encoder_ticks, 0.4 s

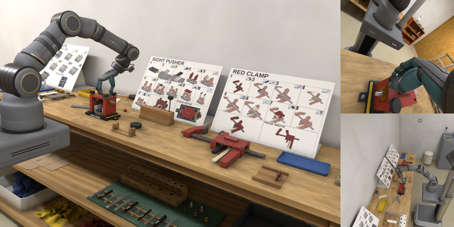R joints -5 39 -14 77 25 99 -157, 448 11 116, 0 0 -100, -81 59 0, 15, tips 13 25 104, 20 53 105, 4 53 105. Torso joints 559. Base. Camera -444 -924 422, 80 53 -28, 57 -82 7
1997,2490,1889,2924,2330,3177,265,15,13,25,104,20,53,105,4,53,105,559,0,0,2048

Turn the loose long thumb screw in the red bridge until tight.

2009,2465,1878,2966,2386,3136,349,0,17,54,91,17,38,99,4,40,99,559,0,0,2048
